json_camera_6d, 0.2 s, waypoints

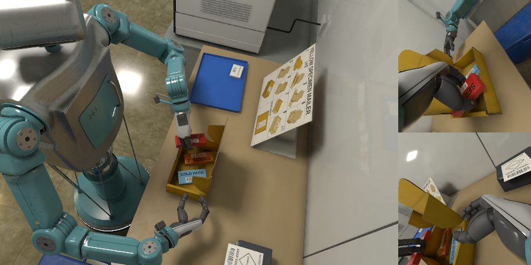R -17 222 908, 9 -73 68, 94 28 19, 40, tips 15 19 124, 21 74 126, 4 74 125. L -46 29 1034, 15 50 85, -14 -84 52, 41, tips 15 -19 125, 21 -74 125, 4 -75 125. Base. Camera 1843, 7 -54 -84
{"right": {"position": [-0.017, 0.222, 0.908], "rotation": [0.329, -0.621, -0.712, 0.940, 0.284, 0.187], "gripper": 0.040, "thumb": [0.015, 0.019, 0.124], "index": [0.021, 0.074, 0.126], "middle": [0.004, 0.074, 0.125]}, "left": {"position": [-0.046, 0.029, 1.034], "rotation": [-0.978, 0.201, 0.056, -0.143, -0.841, 0.522], "gripper": 0.041, "thumb": [0.015, -0.019, 0.125], "index": [0.021, -0.074, 0.125], "middle": [0.004, -0.075, 0.125]}, "base": [0.000, 0.000, 0.000]}

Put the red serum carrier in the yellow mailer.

{"right": {"position": [-0.018, 0.222, 0.907], "rotation": [0.329, -0.621, -0.712, 0.941, 0.284, 0.187], "gripper": 0.039, "thumb": [0.015, 0.019, 0.125], "index": [0.021, 0.074, 0.126], "middle": [0.004, 0.075, 0.125]}, "left": {"position": [-0.020, 0.061, 1.034], "rotation": [-0.978, 0.201, 0.058, -0.141, -0.839, 0.526], "gripper": 0.026, "thumb": [0.015, -0.027, 0.123], "index": [0.021, -0.069, 0.124], "middle": [0.004, -0.072, 0.124]}, "base": [0.000, 0.000, 0.000]}
